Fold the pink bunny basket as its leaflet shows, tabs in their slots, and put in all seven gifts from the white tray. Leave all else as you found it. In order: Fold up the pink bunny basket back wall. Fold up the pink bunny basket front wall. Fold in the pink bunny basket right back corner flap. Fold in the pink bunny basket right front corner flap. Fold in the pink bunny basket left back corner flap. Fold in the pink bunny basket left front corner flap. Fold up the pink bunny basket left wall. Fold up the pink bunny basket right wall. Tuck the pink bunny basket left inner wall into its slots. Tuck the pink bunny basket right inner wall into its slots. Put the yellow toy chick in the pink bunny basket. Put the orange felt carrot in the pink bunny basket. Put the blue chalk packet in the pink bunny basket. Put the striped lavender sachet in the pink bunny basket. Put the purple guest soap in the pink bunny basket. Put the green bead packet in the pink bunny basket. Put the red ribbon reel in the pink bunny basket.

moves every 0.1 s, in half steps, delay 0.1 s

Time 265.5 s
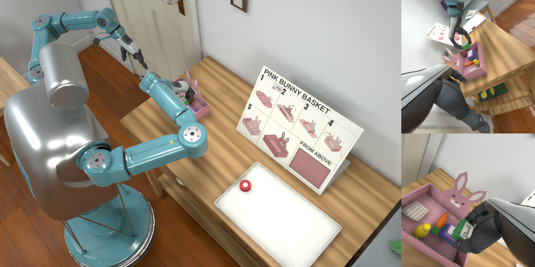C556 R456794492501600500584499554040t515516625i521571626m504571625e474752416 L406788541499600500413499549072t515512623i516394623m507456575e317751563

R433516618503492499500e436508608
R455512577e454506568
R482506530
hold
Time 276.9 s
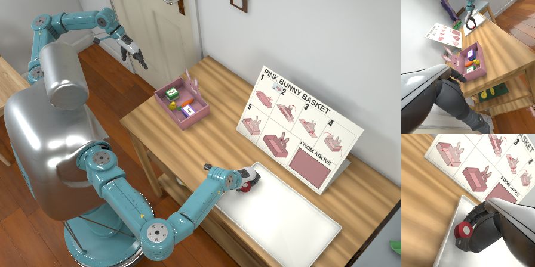C556 R516815402502600501585498552036t515520624i522571625m504571625e450754333 L406787541499600500413499549072t515512623i516394623m507456575e317751563

Rt501510498i499493499m500495499
R500496500t501511498
R500488500i500493499
R499466502
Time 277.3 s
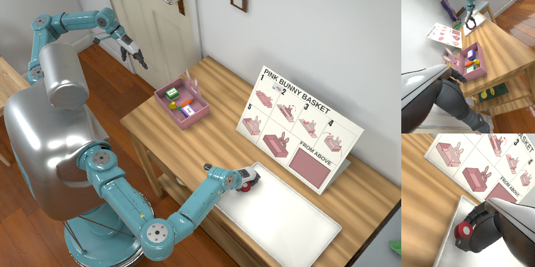C556 R516815402502600501585498552035t515520624i521571625m504570626e450754333 L406787541499600500413499549072t515512623i516394623m507456575e317751563

R499436504
R484424524t501512498i499492498
R457434561
R437452591499498502500t501513497m500495498
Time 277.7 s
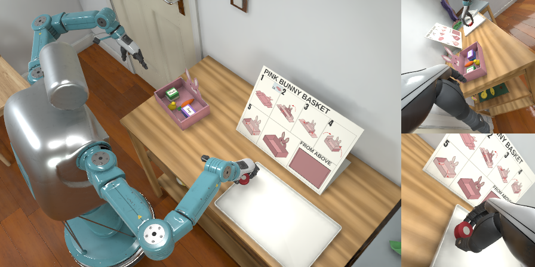C556 R514802406502600501586498552035t515520624i521570625m504570626e450753333 L406787540499600500413499549072t515512623i516394623m507456575e317751563

R426466608t501514497i500491498
R421476615500496500500e557496557
R418480616e563494576
R421480615500496500500m500495499e565492592
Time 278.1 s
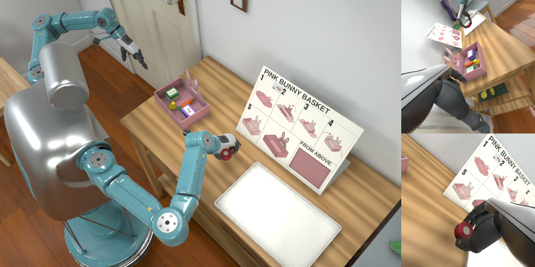C556 R498795429502600501584498554035t515520624i521570625m504570625e459753342 L406787541499600500413499549072t515512623i516394623m507456575e317752563

R418490616501496503500
R420490617
R418494616500496500500
R420498617500496500500e537494643
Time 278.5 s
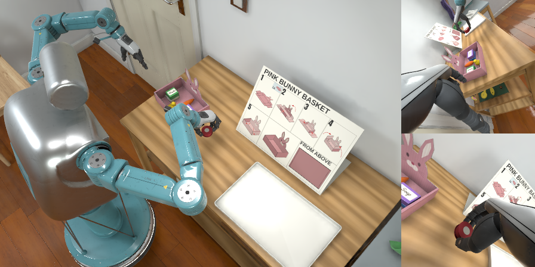C556 R481792453501600501583498555035t515520624i521570625m504570625e473753363 L406787541499600500413499549072t515512623i516394623m507456575e317751563

R421502620e524494649
R429514623502496501500e507500648
R441532623
R460532596500496500500
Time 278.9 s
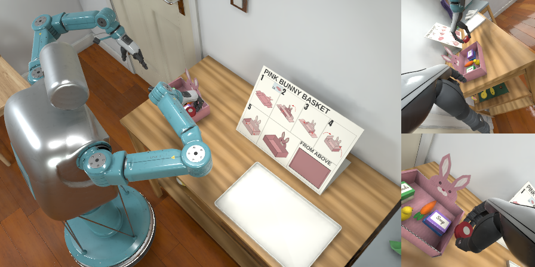C556 R466794479501600501582499557035t515520624i521570625m504570625e478752395 L406788541499600500413499549072t515512623i516394623m507456575e317752563

R479518548
R496504511
hold
R503500499502500501500
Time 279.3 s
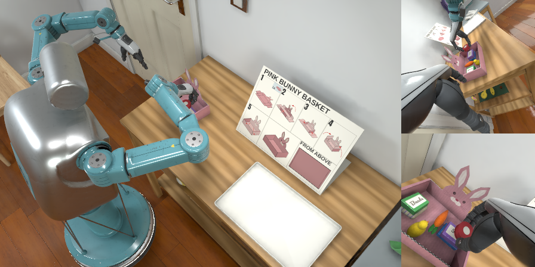C556 R462798488501600500581499558035t515520624i521570625m504570625e476754409 L406787540499600500413499549072t515512623i516394623m507456575e317752563

hold
R500500500
hold
hold
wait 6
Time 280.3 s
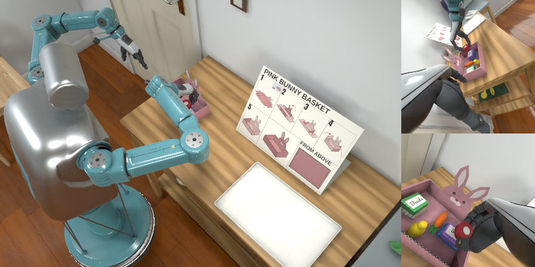C556 R462798488501600501581499558035t515520624i521570625m504570625e476754408 L406787541499600500413499549072t515512623i516394623m507456575e317752563

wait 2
R507528505
R512554509
R508550507
R503526503
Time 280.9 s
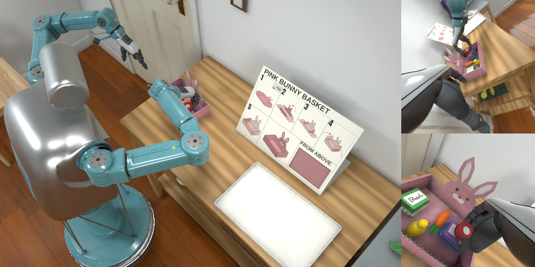C556 R464805489501600501581499558035t515520624i521570625m504570625e476758408 L406788541499600500413499549072t515512623i516394623m507456575e317752563

R500508500
R500502500501500498500
hold
R500500500
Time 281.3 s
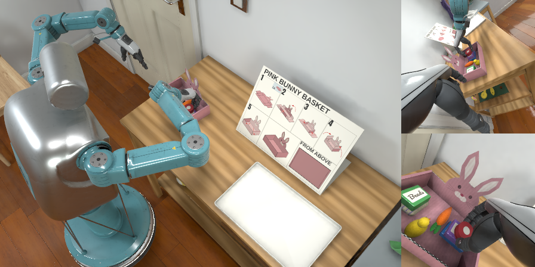C556 R464807490501600501581498558035t515520624i521570625m504570625e476759409 L406787541499600500413499549072t515512623i516394623m507456575e317752563

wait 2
R500502500t500508499i499495499m500497499
Rt500501500i500499500m500499500
R500500500t500499500i500501500m500501500
R500492500t500499500i500502500m500502500
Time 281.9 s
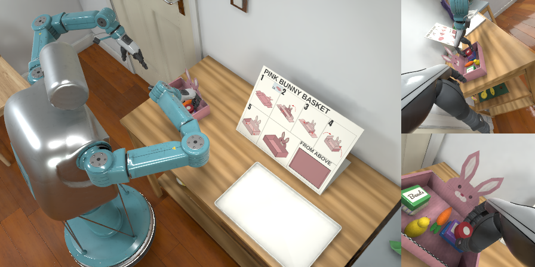C556 R464807490502600501581498558037t515519624i521571625m504570626e476760409 L406787541499600500413499549072t515512623i516394623m507456575e317752563

R500478500t500498500i500502500m500503500e500480500
R499460497t500498500i500503500m500503500
R495442485500496500500t500493500i500508500m500509500
R497432469499490502500t500491500i500511500m500511500
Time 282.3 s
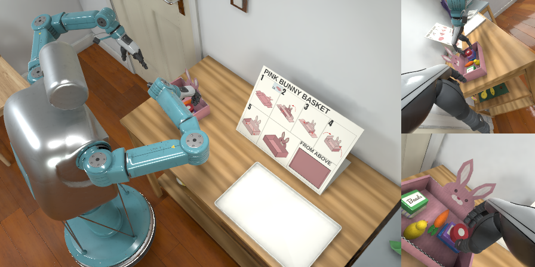C556 R463801489502600501581498558042t515517624i521574626m504574626e476756408 L406787541499600500413499549072t515512623i516394623m507456575e317751563

R508438452499480502500t500493500
R519454439499472502500
R526466433499468502500
R530468434498466499500
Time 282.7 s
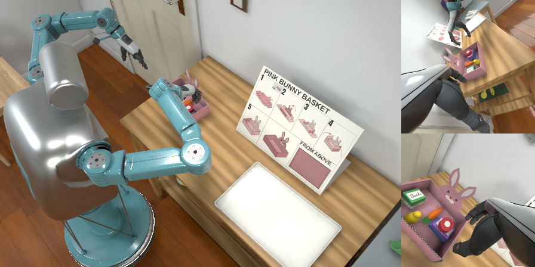C556 R466789478500600501571499571060t515509624i521584626m504584626e478751396 L406787541499600500413499549072t515512623i516394623m507456575e317751563

R530470434498466499500e492488400
R530470434499468502500
R530470434499468502500
R528472438499470502500
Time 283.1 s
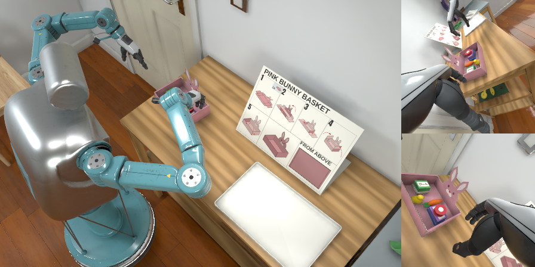C556 R472783464500600501552499586060t515509624i521584625m504584626e476749375 L406788541499600500413499549072t515512623i516394623m507456575e317752563

R517482462497480501500
R508494486
hold
hold
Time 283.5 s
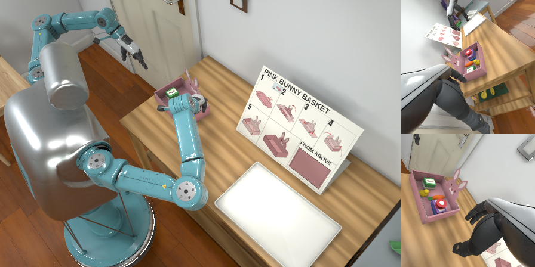C556 R475780457500600500541500591060t515509624i521584625m504584626e473749365 L406788541499600500413499549072t515512623i516394623m507456575e317752563

hold
hold
hold
hold
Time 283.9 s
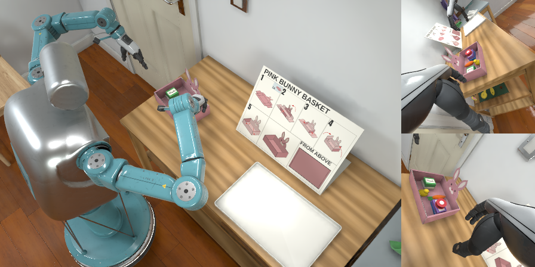C556 R475780457500600500541500591060t515509624i521584625m504584626e473749365 L406787541499600500413499549072t515512623i516394623m507456575e317752563

hold
hold
hold
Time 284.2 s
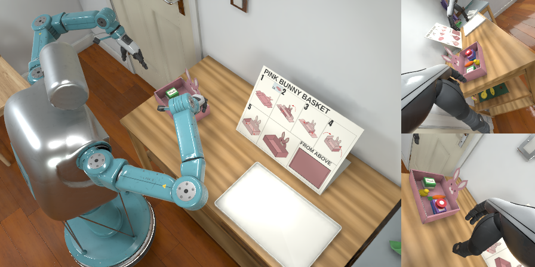C556 R475780457500600500541500591060t515509624i521584625m504584626e473749365 L406787541499600500413499549072t515512623i516394623m507456575e317752563

hold
hold
hold
hold
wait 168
done
